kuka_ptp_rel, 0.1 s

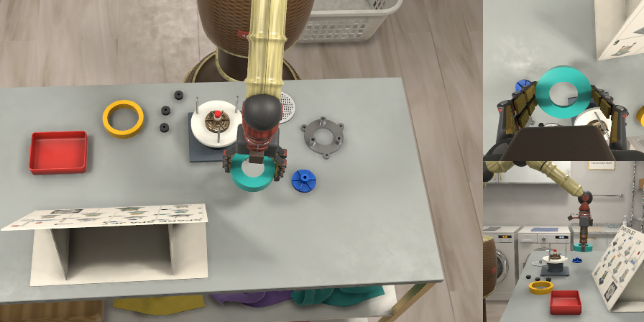R joints -6 33 25 69 0 53 2, 718 77 123, -1 -1 -100, 9 -100 0, 106. Torso joints 260. Base. Camera 1419 79 1522, -46 -2 -89, -14 99 5

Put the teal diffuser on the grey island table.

PTP_REL {A1 -0.20, A2 1.99, A3 0.34, A4 -1.07, A5 0.00, A6 -1.27, A7 0.20}
GRIP(96.5)
